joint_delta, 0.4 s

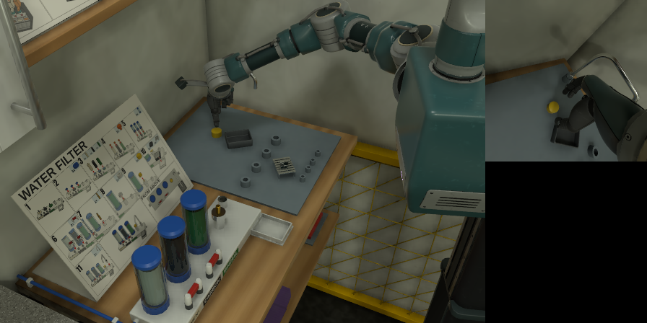R joints 62 64 -88 70 46 -67 104, 531 -548 83, 0 1 -100, 18 -98 -1, 54, tips 15 12 124, 24 81 125, 6 81 125, -9 40 66, -21 39 59. Torso joints 852. Base. Camera 282 708 962, 10 -76 -64, -99 -12 -2

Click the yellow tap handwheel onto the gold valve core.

R482482500462495528501501t500500500i500500500r500500500l500499499 B500500500
